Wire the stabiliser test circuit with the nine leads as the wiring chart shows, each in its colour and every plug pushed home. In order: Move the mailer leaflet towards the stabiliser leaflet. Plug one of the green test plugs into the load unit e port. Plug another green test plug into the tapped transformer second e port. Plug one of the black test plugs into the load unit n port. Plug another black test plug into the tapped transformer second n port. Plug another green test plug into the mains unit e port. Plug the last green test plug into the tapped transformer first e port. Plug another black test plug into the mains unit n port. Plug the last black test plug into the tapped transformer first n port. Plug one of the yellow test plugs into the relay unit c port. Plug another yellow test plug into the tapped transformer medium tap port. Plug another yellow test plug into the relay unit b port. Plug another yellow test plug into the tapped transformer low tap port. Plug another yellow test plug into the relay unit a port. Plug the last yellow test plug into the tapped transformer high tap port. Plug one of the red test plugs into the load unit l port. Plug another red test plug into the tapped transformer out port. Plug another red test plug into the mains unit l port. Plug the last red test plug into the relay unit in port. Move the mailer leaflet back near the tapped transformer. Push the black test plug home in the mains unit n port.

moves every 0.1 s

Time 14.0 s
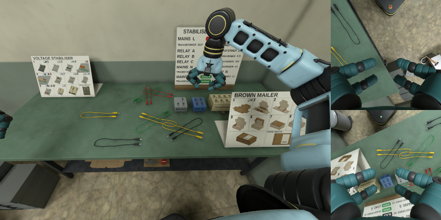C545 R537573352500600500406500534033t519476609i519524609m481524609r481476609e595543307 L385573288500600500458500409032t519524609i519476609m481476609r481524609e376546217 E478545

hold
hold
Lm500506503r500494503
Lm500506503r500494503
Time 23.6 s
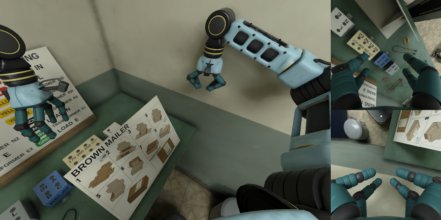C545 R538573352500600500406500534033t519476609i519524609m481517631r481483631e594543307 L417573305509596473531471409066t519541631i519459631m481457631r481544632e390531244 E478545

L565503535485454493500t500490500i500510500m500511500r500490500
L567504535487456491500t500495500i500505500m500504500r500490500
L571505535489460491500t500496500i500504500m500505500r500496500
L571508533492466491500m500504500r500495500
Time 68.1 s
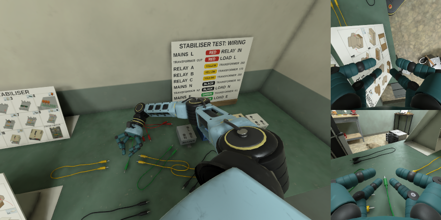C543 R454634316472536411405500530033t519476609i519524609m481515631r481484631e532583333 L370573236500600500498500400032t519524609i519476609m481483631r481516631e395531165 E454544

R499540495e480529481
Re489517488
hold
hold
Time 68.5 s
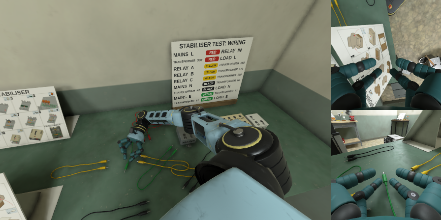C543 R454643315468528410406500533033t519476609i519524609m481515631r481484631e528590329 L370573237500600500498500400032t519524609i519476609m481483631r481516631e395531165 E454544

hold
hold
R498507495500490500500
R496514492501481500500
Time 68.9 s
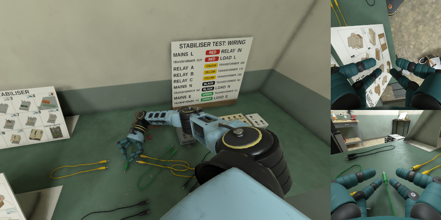C543 R453645315472529408404500529033t519476609i519524609m481515631r481484631e526591328 L369573237500600500498500400032t519524609i519476609m481483631r481516631e395531165 E454544

R496517491500481500500
R497515492
R500509494
R502504496
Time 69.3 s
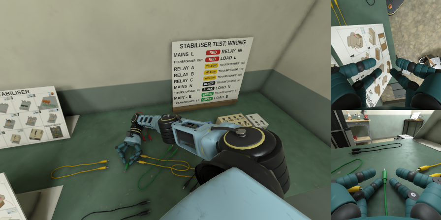C543 R453649313484528405401500516033t519476609i519524609m481515631r481484631e507592319 L370573237500600500498500400032t519524609i519476609m481483631r481516631e396531165 E454544

hold
Rm500500501r500501501
hold
Rr500499502
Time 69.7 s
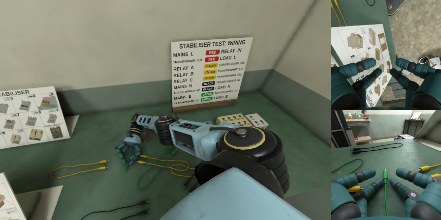C543 R453649313485528405401500516033t519476609i519524609m481516631r481486631e504592318 L370573237500600500498500400032t519524609i519476609m481483631r481516631e395531166 E454544

Rm500499501r500498502
Rr500497501
hold
R502501498
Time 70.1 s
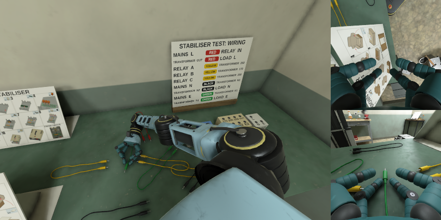C543 R453649313485529405401500516033t519476609i519524609m481515632r481485632e504591318 L370573237500600500498500400032t519524609i519476609m481483631r481516631e395531166 E454544

R502499498e510501507
R502498498501499500500e508500506
R503498498500498500500m500501499r500500499e496499498
R503498498500498500500m500502498e487498491
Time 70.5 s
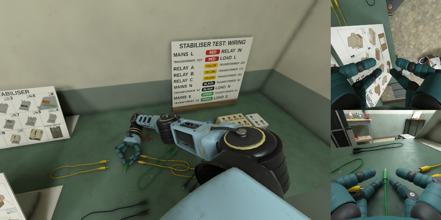C543 R453649313486529405401500514033t519476609i519524609m481515632r481485631e505591319 L370573237500600500498500400032t519524609i519476609m481483631r481516631e395531165 E454544

R503499498m500502498r500501498
R502499497m500501497
Rm500500499r500500499
Rm500499501
Rr500499501
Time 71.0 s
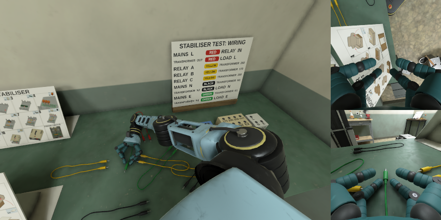C543 R453649313487529405401500514033t519476609i519524609m481516630r481485630e502591317 L370573237500600500498500400032t519524609i519476609m481483631r481516631e395531165 E454544

Rr500499503
Rm500499502r500500503
Rm500489498r500510499
Rm500483493r500517493
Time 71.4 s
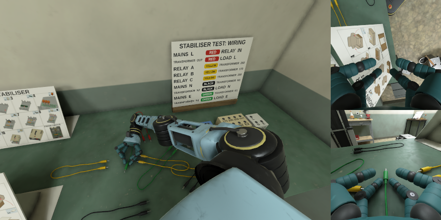C543 R453649313487529405401500514033t519476609i519524609m481512631r481488632e502591317 L370573237500600500498500400032t519524609i519476609m481483631r481516631e395531165 E454544

Rm500483493
Rm500484491
Rm500484491
Rr500512494
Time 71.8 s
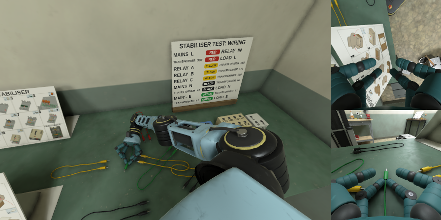C543 R453649313487529405401500514033t519476609i519524609m481507629r481490630e502591317 L370573237500600500498500400032t519524609i519476609m481483631r481516631e395531165 E454544

Rm500485493
Rm500486493
hold
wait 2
R502489500
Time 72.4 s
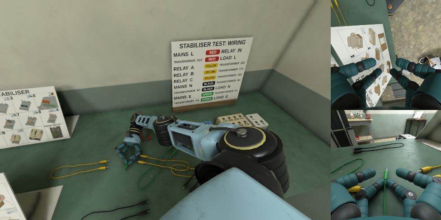C543 R453649313487529405401500514033t519476609i519524609m481507629r481490630e502591317 L370573237500600500498500400032t519524609i519476609m481483631r481516631e395531165 E454544

R502478501500501500500
R504459506501505500500
R505442512502510500500
R507429520504515500500
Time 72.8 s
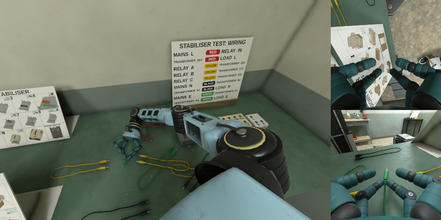C543 R453637315482531407402500519033t519476609i519524609m481507629r481490630e519588328 L370573236500600500498500400032t519524609i519476609m481483631r481516631e395531165 E454544

R508423527505520499500e570465530
R508422534505525499500e566461523
R508423538505528498500
R508424541506531497500
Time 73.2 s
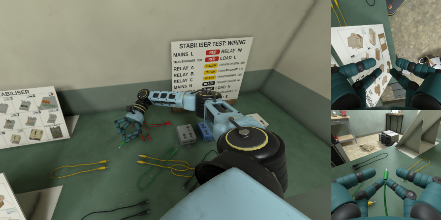C543 R454614326459538417410500544033t519476609i519524609m481507629r481490630e540577336 L370573237500600500498500400032t519524609i519476609m481483631r481516631e395531165 E454544

R508425541506533496500
R507426541506534495500
R507426540506535495500
R506426539506536494500
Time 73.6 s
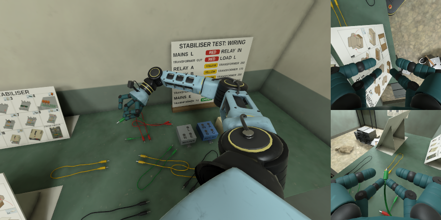C543 R455591340435547440433500574033t519476609i519524609m481507629r481490630e557565337 L370573237500600500498500400032t519524609i519476609m481483631r481516631e395531165 E454544

R505426537505538493500
R505425535505538493500
R504424533504538492500
R503422528503537492500e504475499 Le500500501
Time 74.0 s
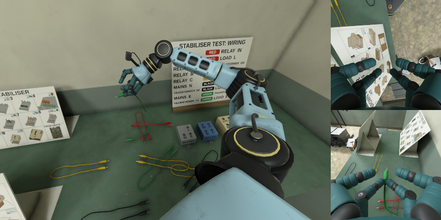C543 R456568352422556473467500595033t519476609i519524609m481507629r481490630e566556335 L369573237500600500498500400032t519524609i519476609m481483631r481516631e395531165 E454544

R502419524502535492500
R502417520501533493500
R501416516500531493500
R501415512500530493500
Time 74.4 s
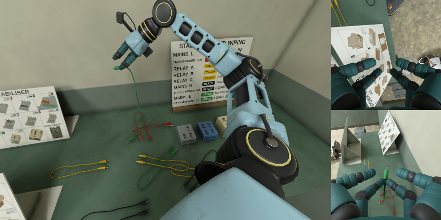C543 R456543360423563501502500600033t519476609i519524609m481507629r481490630e562548336 L369573237500600500498500400032t519524609i519476609m481483631r481516631e395531165 E454544

R500414508500528493500
R500416504499525494500e455454502
R500422502499523495500
R501441499499517496500
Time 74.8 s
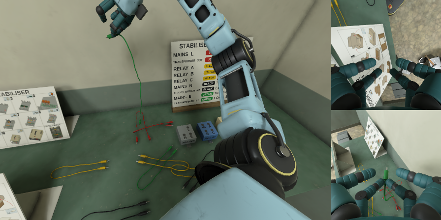C543 R456517363430568520528501596033t519476609i519524609m481507629r481490630e549536337 L370573237500600500498500400032t519524609i519476609m481483631r481516631e395531165 E454544

R501464498
hold
hold
hold
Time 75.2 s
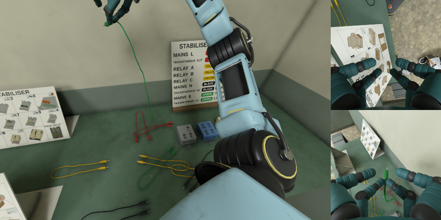C543 R456511363432570524534500594033t519476609i519524609m481507629r481490630e544530336 L370573237500600500498500400032t519524609i519476609m481483631r481516631e395531165 E454544

hold
hold
hold
hold
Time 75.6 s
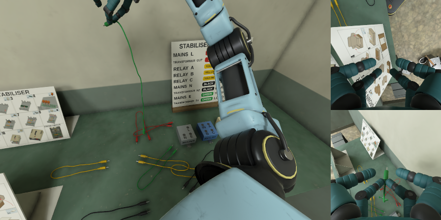C543 R456511363432569524534500594033t519476609i519524609m481507629r481490630e544530336 L370573237500600500498500400032t519524609i519476609m481483631r481516631e395531165 E454544

hold
hold
hold
hold
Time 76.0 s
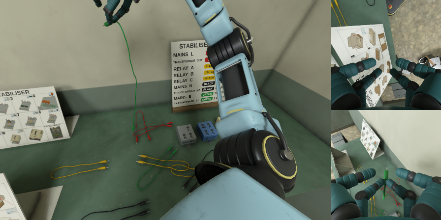C543 R456511363432569524534500594033t519476609i519524609m481507629r481490630e544530336 L370573237500600500498500400032t519524609i519476609m481483631r481516631e395531165 E454544

hold
hold
hold
hold
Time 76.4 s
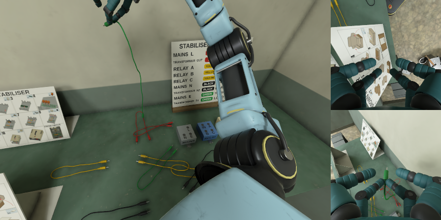C543 R456511363432569524534500594033t519476609i519524609m481507629r481490630e544530336 L370573237500600500498500400032t519524609i519476609m481483631r481516631e395531165 E454544

hold
hold
hold
hold
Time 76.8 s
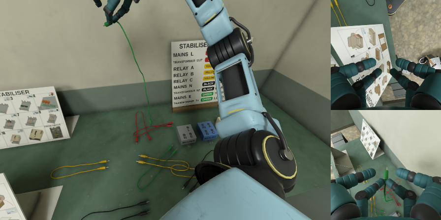C543 R456511363432569524534500594033t519476609i519524609m481507629r481490630e544530336 L370573237500600500498500400032t519524609i519476609m481483631r481516631e395531165 E454544

hold
hold
hold
hold
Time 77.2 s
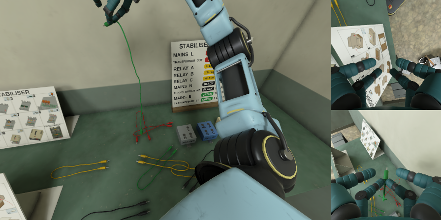C543 R456511363432569524534500594033t519476609i519524609m481507629r481490630e544530336 L370573237500600500498500400032t519524609i519476609m481483631r481516631e395531165 E454544

hold
hold
hold
hold
